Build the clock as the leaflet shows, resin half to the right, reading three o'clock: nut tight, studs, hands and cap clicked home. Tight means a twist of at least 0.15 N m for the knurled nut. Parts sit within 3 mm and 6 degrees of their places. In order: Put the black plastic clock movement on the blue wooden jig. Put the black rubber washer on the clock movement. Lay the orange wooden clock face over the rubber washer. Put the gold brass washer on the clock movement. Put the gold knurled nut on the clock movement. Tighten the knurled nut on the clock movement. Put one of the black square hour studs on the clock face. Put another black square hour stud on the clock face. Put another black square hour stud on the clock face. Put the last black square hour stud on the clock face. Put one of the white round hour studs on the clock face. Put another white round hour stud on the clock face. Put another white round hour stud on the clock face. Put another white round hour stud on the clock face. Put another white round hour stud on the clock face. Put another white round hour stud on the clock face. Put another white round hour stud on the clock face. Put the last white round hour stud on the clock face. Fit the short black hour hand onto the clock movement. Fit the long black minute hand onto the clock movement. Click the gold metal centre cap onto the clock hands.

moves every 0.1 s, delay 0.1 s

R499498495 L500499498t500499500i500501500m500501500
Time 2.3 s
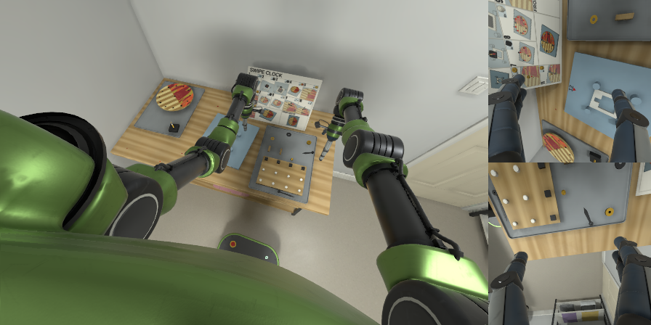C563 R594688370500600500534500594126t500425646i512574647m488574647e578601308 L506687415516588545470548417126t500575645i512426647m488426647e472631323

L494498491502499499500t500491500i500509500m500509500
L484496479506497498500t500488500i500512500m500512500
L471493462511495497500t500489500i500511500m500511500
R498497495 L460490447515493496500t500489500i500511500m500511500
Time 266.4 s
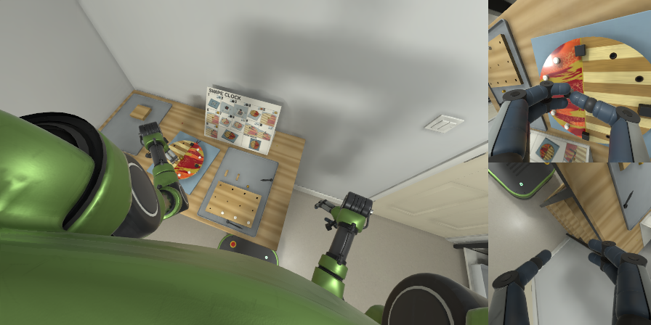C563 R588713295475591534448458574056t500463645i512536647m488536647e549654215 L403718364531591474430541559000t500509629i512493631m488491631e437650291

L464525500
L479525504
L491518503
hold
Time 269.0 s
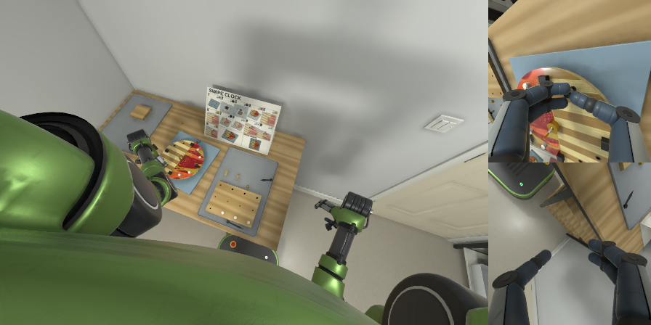C563 R589713295475591534448458574056t500463645i512536647m488536647e549654215 L388730362532590472430543558000t500509629i512493631m488491631e428645299

hold
hold
hold
hold
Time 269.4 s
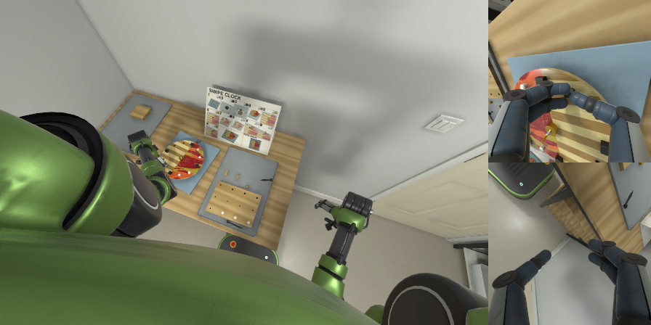C563 R589713295475591534448458574056t500463645i512536647m488536647e549654215 L388731362532590472430543558000t500509629i512493631m488491631e428645299

L501501499
L501503499
L501504499
L501504499
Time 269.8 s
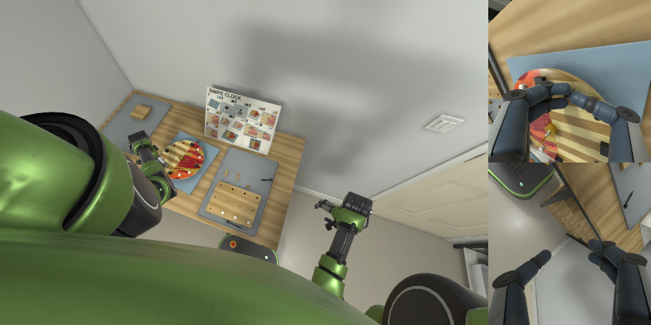C563 R589713295475591534448458574056t500463645i512536647m488536647e549654215 L388732362532590472430543558000t500509629i512493631m488491631e428645299

L501503499
hold
L501500498
L501497498
L501496498
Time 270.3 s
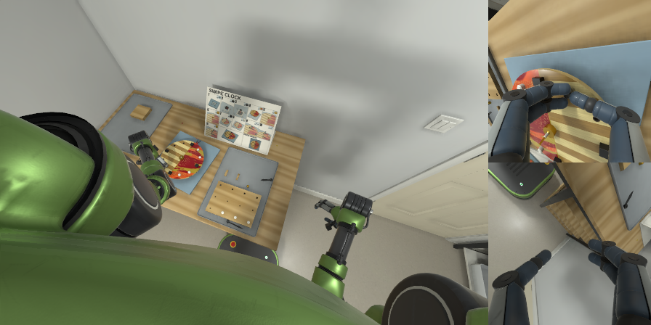C563 R588713296475591535448458574056t500463645i512536647m488536647e549654216 L388732363532591472430542558000t500509628i512493630m488491630e427645300

L501495498
L501495499
hold
hold
